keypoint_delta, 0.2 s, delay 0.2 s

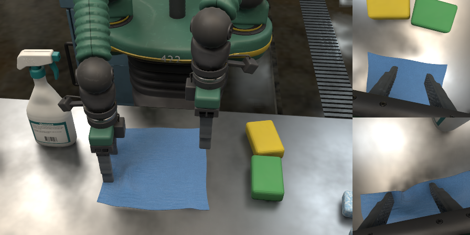R -164 782 686, 0 100 0, 0 0 100, 75. L 59 672 678, 0 100 0, -10 0 -99, 58. Base. Camera 786, -1 68 73, 100 1 0

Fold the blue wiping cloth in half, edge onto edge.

R498502497500501483501501518 L500500499499501496500501505 B500500500
